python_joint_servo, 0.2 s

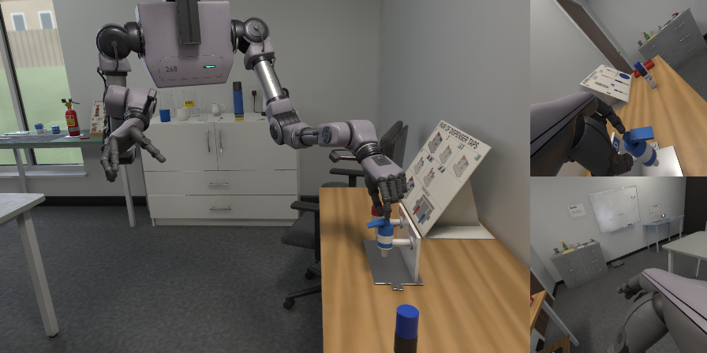R joints -8 6 143 164 82 -97, 455 -211 289, 68 30 -67, 38 -93 -2, 96, tips 15 -12 123, 26 105 124, 5 106 125, -16 106 122, -40 102 103. L joints 25 7 76 13 -47 -12, 678 320 154, 30 3 -95, -95 12 -30, 17, tips 15 -24 124, 22 -69 125, 5 -43 74, -11 -40 66, -27 -37 59. Torso joints 557. Base. Camera 1399 -222 525, -90 31 -30, 34 94 -5
right.servo_j([-0.145, 0.096, 2.491, 2.856, 1.425, -1.689])
right.gripper.move(0.096)
right.move_thumb(0.015, -0.012, 0.123)
right.move_index(0.026, 0.105, 0.124)
right.move_middle(0.005, 0.106, 0.125)
right.move_ring(-0.016, 0.106, 0.122)
right.move_little(-0.040, 0.102, 0.103)
left.servo_j([0.442, 0.128, 1.328, 0.222, -0.824, -0.202])
left.gripper.move(0.017)
left.move_thumb(0.015, -0.024, 0.124)
left.move_index(0.022, -0.069, 0.125)
left.move_middle(0.005, -0.043, 0.074)
left.move_ring(-0.011, -0.040, 0.066)
left.move_little(-0.027, -0.037, 0.059)
torso.move(0.557)
base.move(0.000, 0.000, 0.000)

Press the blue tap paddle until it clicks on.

right.servo_j([-0.143, 0.096, 2.490, 2.855, 1.425, -1.689])
left.servo_j([0.398, 0.162, 1.367, 0.322, -0.786, -0.204])
